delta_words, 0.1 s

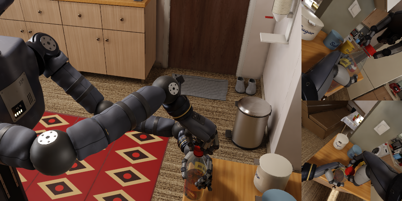R 144 613 628, 0 100 0, 97 -1 -25, 22, tips 11 25 124, 24 60 125, 5 63 125, -10 43 56, -22 42 51. L 128 711 598, -41 7 -91, -91 0 41, 28, tips 16 -23 122, 21 -70 124, 4 -62 125, -13 -69 121, -28 -99 105. Camera 1714, 0 58 82, 100 0 0

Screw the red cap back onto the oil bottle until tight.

R away 1 cw 10 close 15t509536486i497483493m500481491r500500500l501499501 L near 1 tipaway 0 close 15t503471492i500518496m501512496r500503499l500500500
